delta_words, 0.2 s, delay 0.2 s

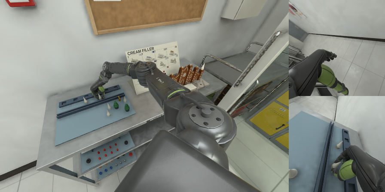R -304 538 511, 3 99 -16, -98 0 -18, 6, tips 15 31 124, 15 60 126, 6 44 66, -10 41 58, -21 40 53. L -492 310 -311, -1 100 0, 99 1 -10, 96, tips 15 12 123, 21 -106 124, 4 -106 125, -13 -107 122, -28 -104 102. Base. Head -52 46. Camera 565, 0 72 70, 100 0 0

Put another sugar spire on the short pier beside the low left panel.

R right 43 up 40 near 15 cw 3 close 6t500509497i501491497m500501497r499501498l500500499 L right 0 B500500500
